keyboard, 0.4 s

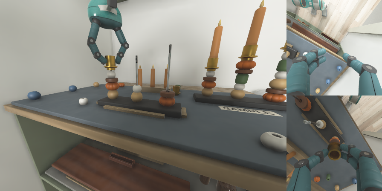R -102 -29 317, 2 100 0, -83 2 -56, 27, tips 0 -23 144, 12 22 145, -12 20 146. L -361 -58 195, 0 100 0, -99 0 -16, 42, tips 0 30 146, 12 -29 146, -12 -29 147. Base. Head -4 16. Camera 130, 0 27 96, 100 0 0

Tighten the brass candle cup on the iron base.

R> a2 q47 x1 middle 0 -1 0
